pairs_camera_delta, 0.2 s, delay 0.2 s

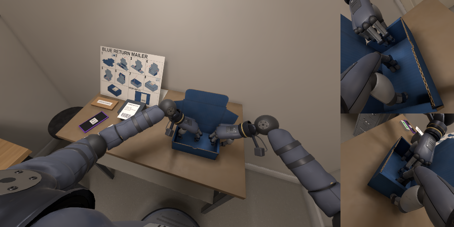R 222 144 644, -9 61 79, -96 -27 11, 10, tips 17 37 122, 23 62 125, 6 62 123, -10 43 56, -22 41 54. L 93 124 689, 1 65 76, -99 -8 8, 58, tips 15 -10 124, 23 -82 125, 6 -83 125, -10 -41 64, -22 -39 58. Base. Head 17 49. Camera 615, 0 -66 -75

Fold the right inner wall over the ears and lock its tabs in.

R: position x=+3 y=+7 z=+7 rotation rx=-2.3 ry=-0.4 rz=+0.4 grip=+15 thumb thumb_x=-1 thumb_y=-12 thumb_z=+1 index index_x=+0 index_y=+10 index_z=+0 middle middle_x=+0 middle_y=+10 middle_z=+1 ring ring_x=+0 ring_y=-1 ring_z=+3 little little_x=+0 little_y=+0 little_z=+2 | L: position x=-2 y=+12 z=+14 rotation rx=-0.7 ry=-0.3 rz=+0.5 grip=-1 thumb thumb_x=+0 thumb_y=+0 thumb_z=+1 index index_x=+1 index_y=-1 index_z=+0 middle middle_x=+0 middle_y=-1 middle_z=+0 ring ring_x=+0 ring_y=+0 ring_z=-1 little little_x=+0 little_y=+0 little_z=+0 | base forward=+0 left=+0 turn_left=+0.0
